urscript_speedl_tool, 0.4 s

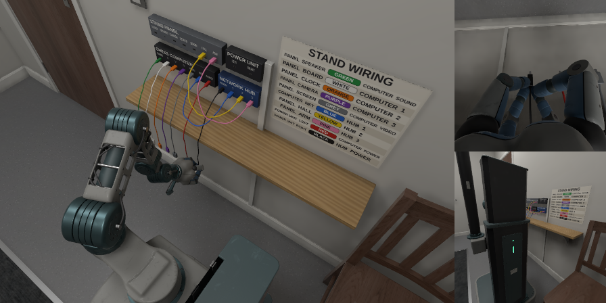R -133 1097 734, 41 73 54, -24 -49 84, 9, tips 0 -13 157, 21 0 125, 0 14 160, -15 0 161. Base. Camera 1693, 0 80 61, 100 0 0

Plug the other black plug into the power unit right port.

speedl(in_tool([-0.047, 0.039, -0.167, -0.09, -0.02, 0.04]), a=5)
rq_move(255)
set_thumb([0.000, 0.000, 0.000])
set_index([0.000, 0.000, 0.000])
set_middle([0.000, 0.000, 0.000])
set_ring([0.000, 0.000, 0.000])
set_base([0.000, 0.000, 0.000])
